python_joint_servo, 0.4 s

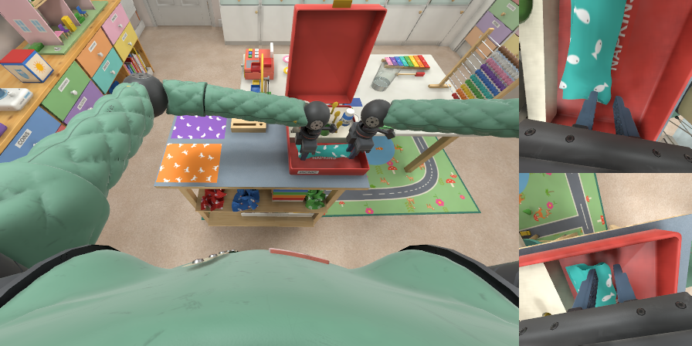R joints 85 66 -116 119 73 -65 -35, 596 -375 790, -2 0 -100, -100 -2 2, 26. L joints 71 12 -99 102 -111 82 1, 590 -180 790, -1 0 -100, -100 4 2, 26. Torso joints 715. Base. Head 0 60. Camera 129 -6 1457, 49 0 -87, 0 -100 0
right.servo_j([1.484, 1.158, -2.019, 2.072, 1.266, -1.143, -0.604])
right.gripper.move(0.026)
left.servo_j([1.239, 0.205, -1.720, 1.779, -1.931, 1.435, 0.015])
left.gripper.move(0.026)
torso.move(0.715)
base.move(0.000, 0.000, 0.000)
head.move(0.000, 1.051)

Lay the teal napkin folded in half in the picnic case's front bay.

right.servo_j([1.465, 1.151, -2.021, 2.059, 1.253, -1.127, -0.602])
left.servo_j([1.226, 0.202, -1.729, 1.766, -1.945, 1.423, 0.012])
